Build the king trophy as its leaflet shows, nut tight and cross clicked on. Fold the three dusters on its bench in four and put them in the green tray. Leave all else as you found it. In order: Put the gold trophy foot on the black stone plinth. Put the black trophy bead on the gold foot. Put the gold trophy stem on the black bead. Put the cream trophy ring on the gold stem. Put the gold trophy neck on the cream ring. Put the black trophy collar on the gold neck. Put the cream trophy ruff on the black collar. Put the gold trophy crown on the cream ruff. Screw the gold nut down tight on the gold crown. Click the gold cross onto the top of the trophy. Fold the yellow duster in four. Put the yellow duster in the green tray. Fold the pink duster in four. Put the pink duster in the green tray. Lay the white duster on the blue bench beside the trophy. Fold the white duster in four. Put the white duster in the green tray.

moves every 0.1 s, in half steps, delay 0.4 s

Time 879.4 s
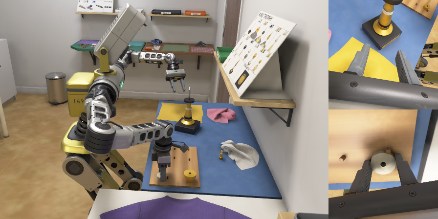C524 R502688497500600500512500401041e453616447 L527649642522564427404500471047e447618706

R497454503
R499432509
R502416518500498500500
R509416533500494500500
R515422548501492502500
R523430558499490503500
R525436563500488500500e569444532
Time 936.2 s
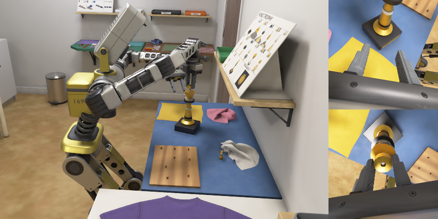C524 R538631608500600500560500420030e502588546 L527649642522564427404500471047e447618706

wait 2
R500502500
hold
R500502500
R500504500
hold
R500504500
hold
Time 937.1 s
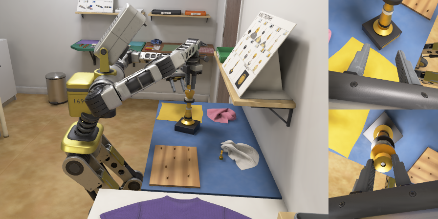C524 R538632608500600500560500420030e502588546 L527649642522564427404500471047e447618706

R500504500
hold
R500504500
hold
R500502500
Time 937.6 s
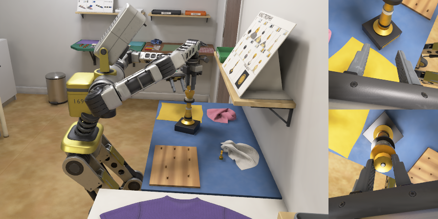C524 R538633608500600500560500420030e502588546 L527649642522564427404500471047e447618706

R500502500
R500504500
R500504500
R500504500
hold
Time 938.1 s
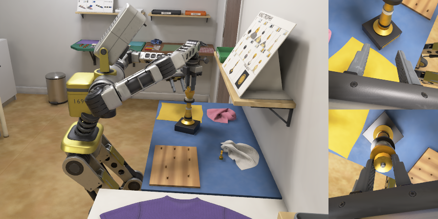C524 R538633608500600500560500420030e503588546 L527649642522564427404500471047e447618706

R500502500
R500504500
hold
R502504499
R502506499
